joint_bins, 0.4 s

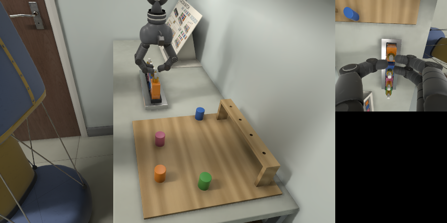R joints 127 8 -108 105 -69 32 -8, 646 136 146, 0 0 -100, -96 -27 0, 12, tips 0 -18 158, 15 17 160, -15 16 160. Torso joints 535. Base. Camera 739 -586 531, -4 78 -62, 99 9 5

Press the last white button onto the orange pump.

128 128 128 128 128 128 128 20 128 128 128 128 128 128 128 128 128 128 128 128 128
